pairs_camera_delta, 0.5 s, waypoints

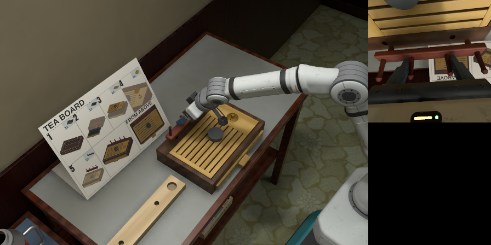R 12 -28 1449, -41 30 86, -61 61 -51, 81. Base. Camera 1224, -1 -65 -76

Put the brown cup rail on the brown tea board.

position x=+11 y=-12 z=+24 rotation rx=+0.2 ry=+0.1 rz=+0.0 grip=-10 | base forward=+0 left=+0 turn_left=+0.0
